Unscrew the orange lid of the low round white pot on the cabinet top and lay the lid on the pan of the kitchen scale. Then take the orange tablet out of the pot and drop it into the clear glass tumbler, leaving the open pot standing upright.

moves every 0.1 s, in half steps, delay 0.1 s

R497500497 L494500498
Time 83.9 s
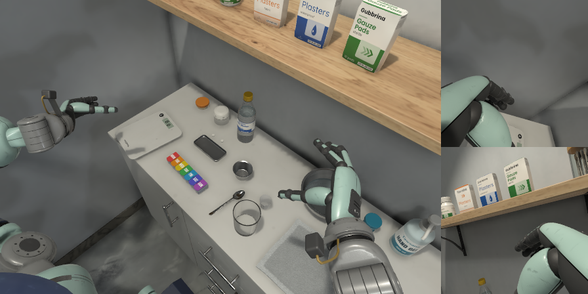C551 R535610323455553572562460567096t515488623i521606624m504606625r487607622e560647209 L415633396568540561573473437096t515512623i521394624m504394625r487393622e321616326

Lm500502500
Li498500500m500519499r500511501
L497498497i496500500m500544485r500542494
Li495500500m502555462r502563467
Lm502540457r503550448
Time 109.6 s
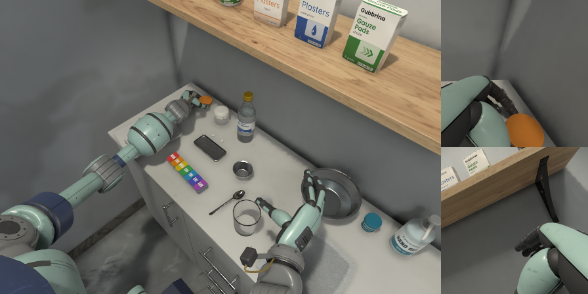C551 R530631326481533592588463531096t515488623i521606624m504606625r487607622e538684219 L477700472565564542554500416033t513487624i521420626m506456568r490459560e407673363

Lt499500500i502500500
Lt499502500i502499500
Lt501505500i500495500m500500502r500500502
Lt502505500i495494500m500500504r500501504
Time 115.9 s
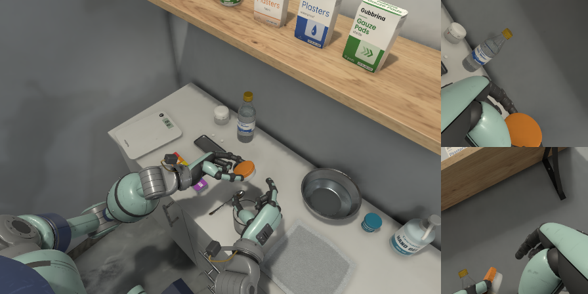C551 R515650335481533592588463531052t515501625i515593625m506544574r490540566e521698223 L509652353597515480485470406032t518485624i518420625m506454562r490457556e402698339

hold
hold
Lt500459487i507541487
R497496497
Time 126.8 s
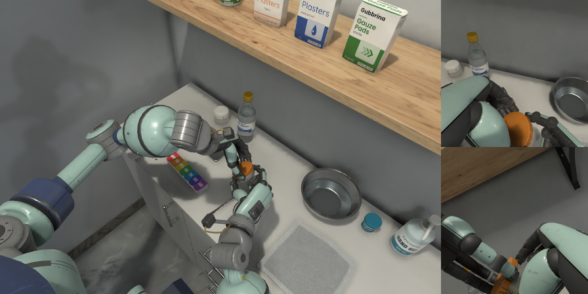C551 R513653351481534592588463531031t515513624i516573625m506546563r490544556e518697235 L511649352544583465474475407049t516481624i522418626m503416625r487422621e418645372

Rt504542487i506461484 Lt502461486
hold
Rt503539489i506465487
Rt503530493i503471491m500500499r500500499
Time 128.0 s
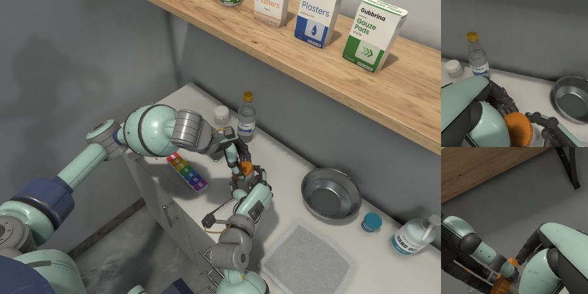C551 R513653351481534592588463531033t515512624i515573626m506546562r490544555e518697235 L511649352543583465474474407049t516481624i522418625m504416625r487423621e418645372

Rt500500499
Rt501500500i500501500
Rt501498500i500503500
Rt501496500i500508500m500499504r500499503
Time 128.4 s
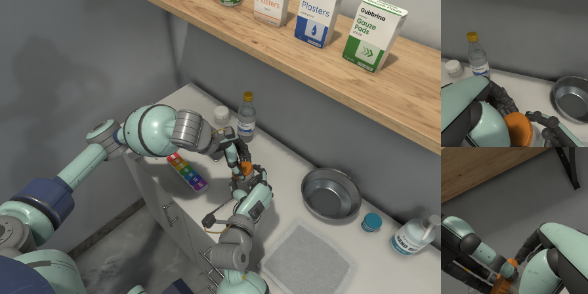C551 R513653350481534592588463531035t515510624i516575626m506546562r490544555e518697235 L511649352543583465474474407049t516481624i522418625m503416625r487423621e418645372

Rt500496500i499508500m500498507r500499505
Rt500499500m500499508r500499506
Rt500502500m500499507r500499505
Rt500503500m500500505r500499505
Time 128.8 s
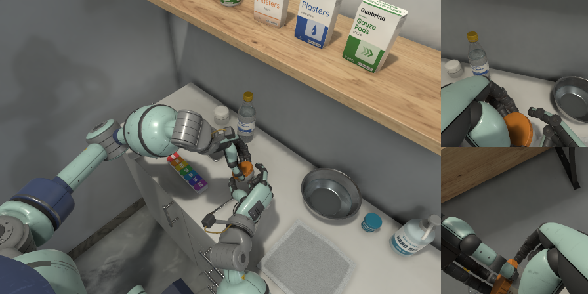C551 R513653350481534592588463531041t515507624i515583626m506544570r490542561e518697235 L511649352543583465474474407049t516481624i522418625m503416625r487423621e418645372

Rr500498504 Lt501461486r502505500
Rm500500502r500499503
Rt500501500
R497502497r500500501
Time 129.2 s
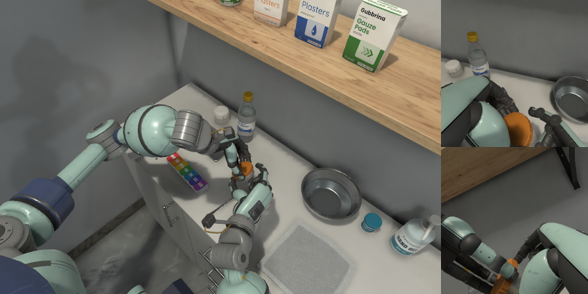C551 R513653350481534592588463531039t515509624i515583626m506543574r490540565e518697235 L511649352543583465474474407049t516481624i522418625m503416625r488423622e418645372

R495506494
hold
hold
hold
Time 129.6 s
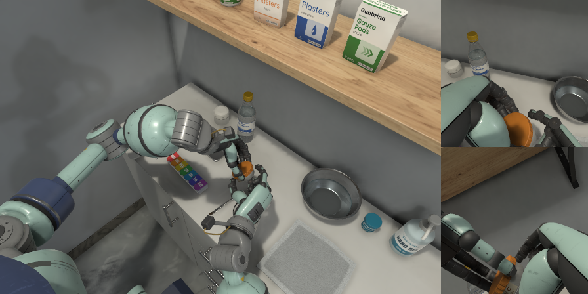C551 R512654350481534592588463531039t515510624i515583626m506543574r490540566e518697234 L511649352543583465474474407049t515481624i522418625m503416625r488423622e418645372

hold
Rt500502500i500498500
Rt500505500i500495500
hold
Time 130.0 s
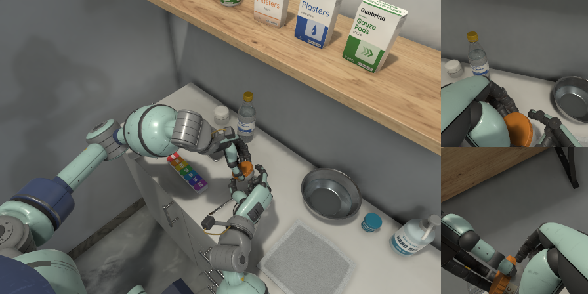C551 R512654350481534592588463531037t515511624i515582626m506543574r490540566e518697234 L511649352543583465474474407049t515481624i522418625m503416625r488423622e418645372

Rt500505500i500495500
Rt500499500i500495500
Ri500494500
Rt500509500i501491499
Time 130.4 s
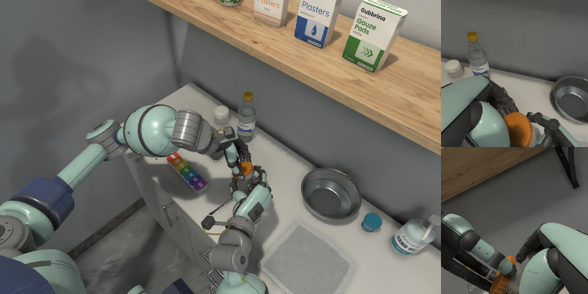C551 R512654350481534592588463531032t515513624i515577626m506543574r490540566e518697234 L511649352543583465474474407049t515481624i522419625m503416625r488422622e418645372

Rt502526496i503476494m500500497r500500497
Rt503540489i505464487
Rt503541487i505462485m500500497r500500497
Rt504543486i507460484m500500497r500500497
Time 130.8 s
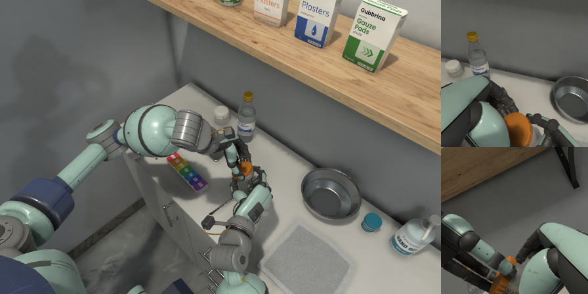C551 R512654350481534592588463531029t515515624i514574625m506543571r490540563e518697234 L511649352543583465474474407049t515481624i522419626m504416625r488422622e418645372

Rm500500497
Rt504541486m500500497r500500497
Rt504542486m500500497r500500497
hold
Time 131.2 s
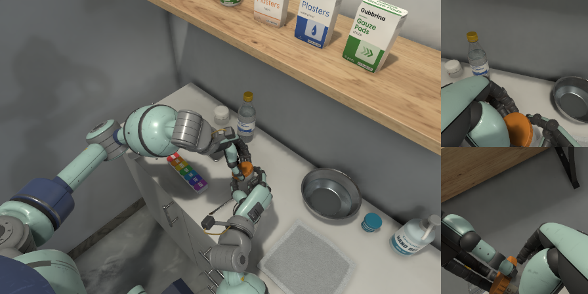C551 R512654350481534592588463532028t515516625i514575625m506543567r490541559e518697234 L511649352543583465474474407049t515481624i522419626m504416625r488422622e418645372

Rm500500497r500501497 L499498498497492503500e511488499
L498498499481462515500e525450501
L499498502465432527500e540410499
R499498498t502534490i506467489m500501498r500501499 L499498502459418534500e545394495
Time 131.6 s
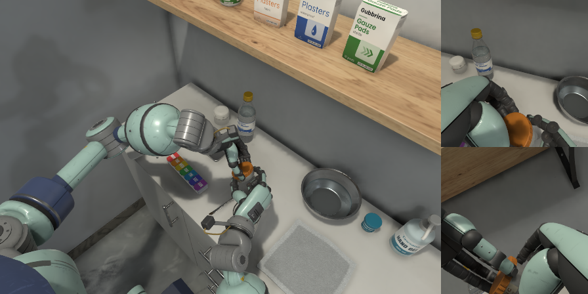C551 R512654350481535592587464532028t515516625i514574625m506543564r490542556e518697234 L512649352544583465500461408049t507482624i522420625m505416625r488420622e421635373

Rt502535490e503498503 L498498501461422534500t513460487i497522496m500515497r501508498e541404487
Rt503539488i506464487m500501499r500502499 L496498501475450522500t520460487i496519496r500508498
Rt505544486i504461484 L494498498489478509500t521460487
Ri506463485 Lt514458484i498518496m498519496
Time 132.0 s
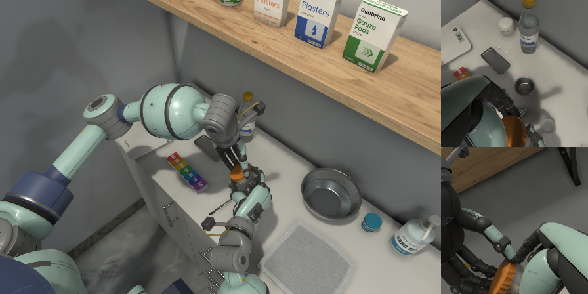C551 R511654350479535591587464533031t513512624i514571625m506545563r490543556e518697233 L513649353544583466537449423039t515476624i521428625m507418625r488417622e425622371

R506498502502504499500i506467487 Lt501468487i499516496m498520496r501512498
R504496501 Lt494483493i501515496m499515498r500505500
Lt496496500r499503501
Rt511547485i504466486 Lt496499501i501510497m499506500
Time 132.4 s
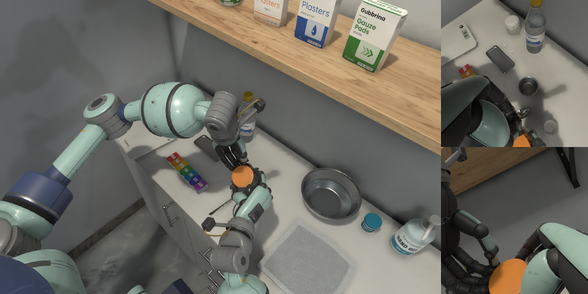C551 R513654349481534592587463532031t509512624i516570625m506545563r490544555e518697233 L512649354544583466539449424000t522445614i520438623m505433623r488428620e425622371

Lt496502502i500508498r500502500
Lt495505504i500505499m499504500r500502500
Rt513546486 L494502498499504498500t495509506i500502500m500503501r500501500e500496500
L486500511501510496500t494514507i500499501m500501502e479482506
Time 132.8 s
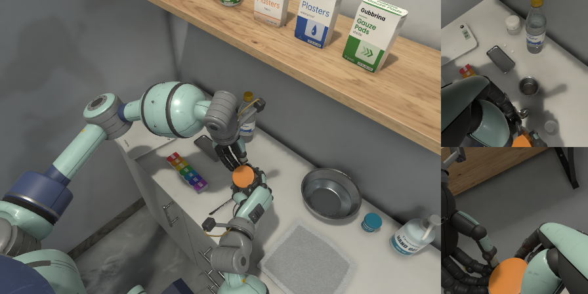C551 R513655349481534592587463532030t511513624i518571625m506545563r490544555e518697233 L511649354544583466539449423000t521447617i520439624m504435624r488430621e424621372

L480490519506516493500e468482509
R495496503 L475476520511524491500t495509504i500501500m500501500
L478472512511526491500t496503501i500502499m500502499
Rt506543487i502468488 L484474504511522491500t499498500i500503499m500502499
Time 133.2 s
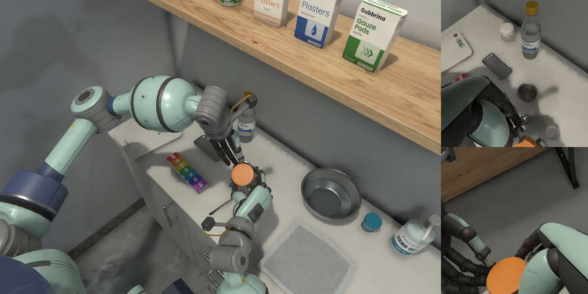C551 R512654350481534592587463532030t518513625i518572625m506545563r490544555e518697234 L508646358543583465527451417005t517458622i520439625m504436625r488430621e416617374

Rt504534491i500475492m500501498r499500499 L492486498t500496499i500503499m500502500r500501500
Rt502525495i499483496 L497494495502504499500t499508503i501496502m500498501r500500501
Rt500523496i501484497m500500499 Lt499506503i501498502m500501501r500503501
Rt499522496m500500501r500500501 Lt499503502i500501501m500503500r500504500
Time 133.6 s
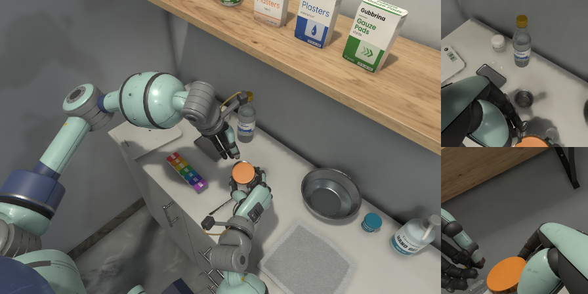C551 R512654350481534592587463531030t521514624i514574625m506546561r489544554e518697234 L507643359543583465519454413007t516460623i521439625m504437625r488430622e414617374

R499498498t498521496i503481496 Lt500498500i500505500m500504500r500506500
Lt500496500i500506500m500504500r500506500
Rt499524495i504478494 Li500505500m500504500r500505500
Rt499529494i504474493 Lt500497500i500506500m500504500r500506500
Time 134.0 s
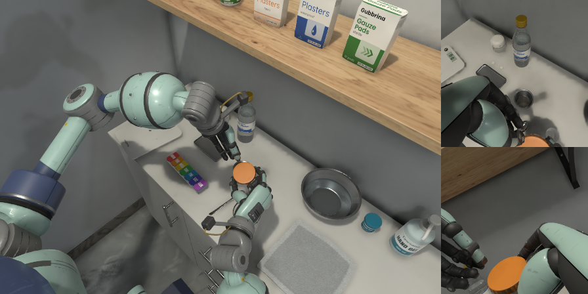C551 R512654350481534592587463531030t519515624i514575625m506546562r489544555e518697234 L507643359543583465519454413001t515459624i521443626m504441625r488437622e414617374

Rt500534491i505469490 Lt500506500i500498500m500501500r500504500
Rt500537489i505466488 L497498495t500509500i500494499m500496500r500499500
Rt501541487i506462486 L498498491500502500500t500512500i500490499m500492500r500494500
Rt501543486i507461485 L501496488502504501500t500511500i500489500m500490500r500491500
